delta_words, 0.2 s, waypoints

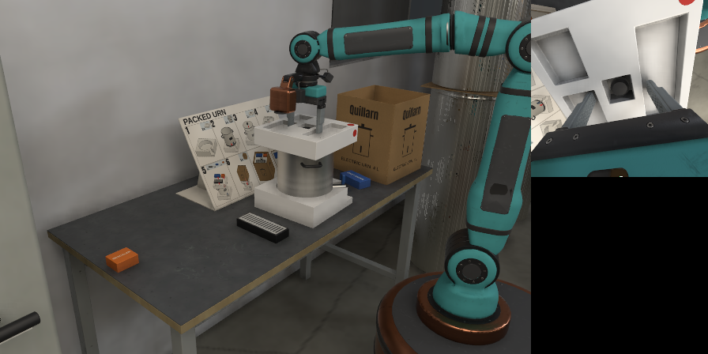R 115 388 1343, 0 100 -1, 77 0 -64, 90. Base. Camera 646, 0 38 93, 100 0 0

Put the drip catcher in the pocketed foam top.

R left 1 up 15 near 1 B500500500
